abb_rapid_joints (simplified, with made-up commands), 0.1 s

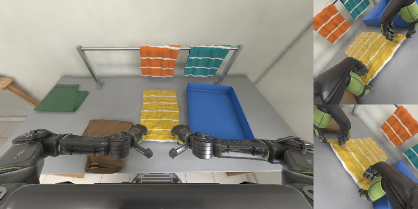R joints 40 51 -87 139 5 -76 72, 310 -108 36, 4 1 -100, 94 34 4, 38, tips 15 20 124, 21 73 126, 4 73 125, -13 73 122, -28 76 109. L joints 44 43 -91 137 5 -81 74, 312 79 36, 5 0 -100, -94 35 -5, 37, tips 15 -21 124, 21 -73 126, 4 -73 125, -13 -73 122, -28 -75 109. Torso joints 430. Base. Head 0 52. Camera 97 0 611, 61 0 -79, 0 -100 0
T_ROB_R: MoveAbsJ [39.8,50.5,-86.7,138.6,4.9,-75.9,72.1], v10, fine, tool0;
T_ROB_R: g_MoveTo 37.6;
T_ROB_R: Set_thumb [15.0,20.3,124.2];
T_ROB_R: Set_index [20.9,73.0,125.6];
T_ROB_R: Set_middle [4.1,72.9,125.5];
T_ROB_R: Set_ring [-12.8,73.2,121.9];
T_ROB_R: Set_little [-27.9,75.5,109.3];
T_ROB_L: MoveAbsJ [44.1,43.5,-91.1,136.7,5.0,-81.0,74.4], v10, fine, tool0;
T_ROB_L: g_MoveTo 36.8;
T_ROB_L: Set_thumb [14.6,-21.0,124.4];
T_ROB_L: Set_index [21.1,-72.8,125.6];
T_ROB_L: Set_middle [3.5,-72.7,125.4];
T_ROB_L: Set_ring [-12.8,-73.5,121.7];
T_ROB_L: Set_little [-27.8,-75.5,108.9];
Set_torso [429.5];
Set_base [0.0,0.0,0.0];
Set_head [0.0,52.1];

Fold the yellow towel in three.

T_ROB_R: MoveAbsJ [39.1,50.8,-86.9,137.9,4.1,-74.6,72.4], v40, fine, tool0;
T_ROB_R: g_MoveTo 37.5;
T_ROB_R: Set_thumb [15.1,20.2,124.2];
T_ROB_R: Set_index [20.8,73.1,125.6];
T_ROB_R: Set_middle [4.1,72.9,125.4];
T_ROB_R: Set_ring [-12.8,72.8,121.9];
T_ROB_R: Set_little [-27.9,75.7,109.3];
T_ROB_L: MoveAbsJ [43.6,43.9,-91.1,135.7,4.5,-79.4,74.6], v40, fine, tool0;
T_ROB_L: g_MoveTo 36.5;
T_ROB_L: Set_thumb [14.8,-20.9,124.4];
T_ROB_L: Set_middle [3.5,-72.8,125.4];
T_ROB_L: Set_little [-27.7,-75.7,108.9];
Set_base [-0.1,0.0,0.0];
